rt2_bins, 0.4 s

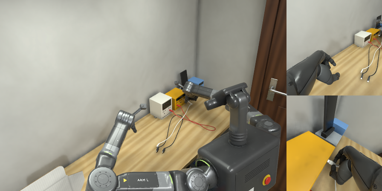R 730 -361 31, 25 8 -96, 32 -95 0, 1, tips 18 34 107, 18 56 108, 7 45 63, -10 43 56, -22 42 51. L 485 221 232, 8 -38 -92, -100 1 -9, 14, tips 15 -27 124, 16 -68 126, 7 -43 74, -10 -40 66, -21 -39 60. Base. Camera -401 651 1012, 74 -43 -52, -53 -84 -7

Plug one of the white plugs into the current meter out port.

0 128 129 128 158 139 128 255 128 128 128 128 128 128 128 128 128 128 128 128 128 128 128 128 128 128 128 128 128 218 128 128 128 128 128 128 128 128 128 128 128 128 128 128 128 128 128 128
